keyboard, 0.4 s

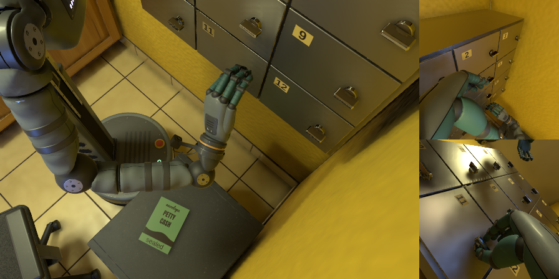R 77 606 376, 64 0 77, -30 -92 26, 23, tips 22 31 126, 20 63 126, 4 74 125, -12 75 122, -27 78 110. L -140 132 413, 17 77 -61, -96 0 -27, 96, tips 15 12 123, 21 -106 124, 4 -107 125, -13 -107 122, -28 -104 102. Camera 1139, 2 93 36, 100 -2 0

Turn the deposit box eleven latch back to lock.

R> a37 f5 s38 i3 j8 z49 thumb -5 -22 -1 index 1 22 -1 middle 0 23 0 ring 0 22 -1 little 0 17 -4
